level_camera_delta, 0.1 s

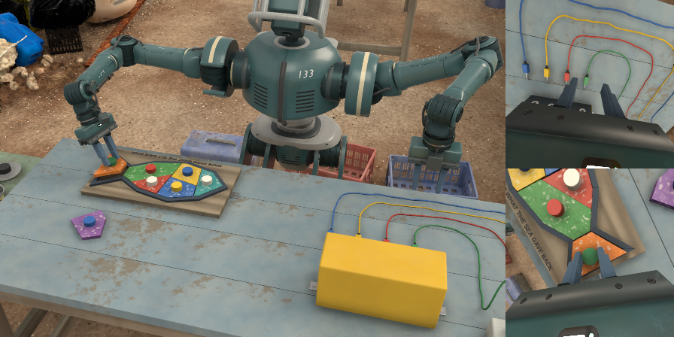R -416 917 1293, 32 93 -19, -51 0 -86, 28. L 411 814 1029, 0 100 0, 96 0 -27, 44. Base. Camera 980, 0 59 80, 100 1 0

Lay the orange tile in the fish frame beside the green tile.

R503501500500499500472 L500500500
